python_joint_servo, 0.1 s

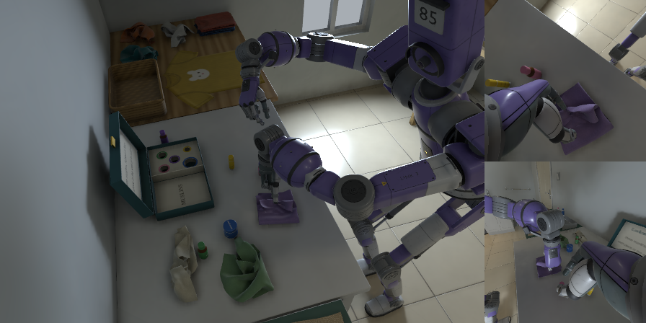R joints 87 68 -44 92 118 -80 -15, 472 -264 202, -35 36 -87, 71 71 0, 11, tips 15 29 124, 15 65 125, 7 44 74, -10 40 66. L joints 102 -1 -80 69 68 -93 -33, 501 -61 46, 12 60 -79, 15 78 61, 29, tips 15 -16 125, 15 -77 125, 6 -44 75, -10 -40 66. Torso joints 370. Base. Camera 745 625 971, -14 -68 -72, -97 26 -5
right.servo_j([1.521, 1.190, -0.764, 1.614, 2.062, -1.403, -0.260])
right.gripper.move(0.011)
right.move_thumb(0.015, 0.029, 0.124)
right.move_index(0.015, 0.065, 0.125)
right.move_middle(0.007, 0.044, 0.074)
right.move_ring(-0.010, 0.040, 0.066)
left.servo_j([1.787, -0.022, -1.391, 1.203, 1.193, -1.631, -0.577])
left.gripper.move(0.029)
left.move_thumb(0.015, -0.016, 0.125)
left.move_index(0.015, -0.077, 0.125)
left.move_middle(0.006, -0.044, 0.075)
left.move_ring(-0.010, -0.040, 0.066)
torso.move(0.370)
base.move(0.000, 0.000, 0.000)

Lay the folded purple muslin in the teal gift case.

right.gripper.move(0.010)
right.move_thumb(0.015, 0.028, 0.124)
left.servo_j([1.791, -0.018, -1.366, 1.217, 1.210, -1.629, -0.575])
left.move_middle(0.006, -0.043, 0.075)
